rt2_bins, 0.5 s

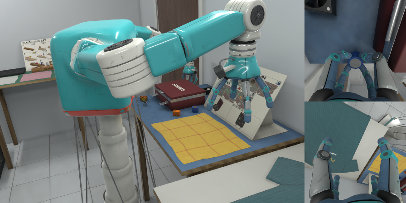R 438 -416 344, 0 0 -100, 0 100 0, 126, tips 0 -73 123, 72 0 123, 0 72 123, -72 0 123. L 391 678 35, -1 0 -100, -38 -93 0, 30, tips 0 21 123, 21 0 123, 0 -22 123, -22 0 122. Base. Camera 274 -1046 620, -8 92 -37, 100 5 -7

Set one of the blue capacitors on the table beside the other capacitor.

0 128 128 128 128 128 128 0 128 128 128 128 128 128 128 128 128 128 128 128 128 107 197 128 128 128 224 128 127 128 127 128 127 128 129 127 129 128 128 128 128 128
